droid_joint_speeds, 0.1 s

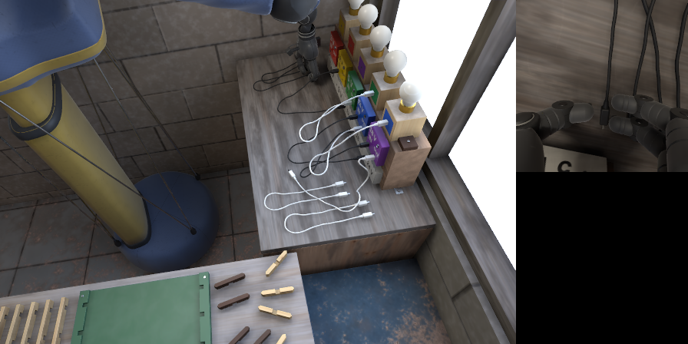R joints 71 20 -104 76 -64 -16 58, 804 -59 789, 7 -1 -100, 5 100 0, 20, tips 0 -22 159, 15 21 160, -15 20 160. Torso joints 906. Camera 297 -1047 1683, 14 57 -81, 93 -36 -10

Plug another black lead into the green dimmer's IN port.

[-0.04, 0.09, 0.05, 0.03, -0.03, -0.04, 0.21, 0.87, 0.000, 0.000, 0.000, 0.000, 0.000, 0.000, 0.000, 0.000, 0.000, 0.000]
